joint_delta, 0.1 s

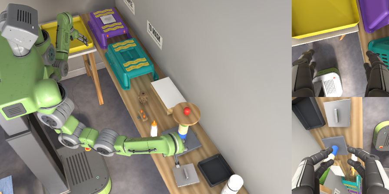R joints 42 13 70 40 140 159 -84, 524 -444 196, 33 30 -89, -93 25 -26, 36, tips 18 -26 147, 18 26 147, -18 27 147, -18 -26 147. L joints 60 -19 82 68 117 152 -138, 298 576 160, 14 23 -96, 96 -26 8, 126, tips 18 74 147, 18 -74 147, -18 -74 147, -18 74 147. Torso joints 571. Base. Camera 161 -917 1256, 27 59 -76, 91 -41 0

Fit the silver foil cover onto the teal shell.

R506675354391485445506501t500500500i500501500m500500500r500500500 L500499500500500500500500 B500500500
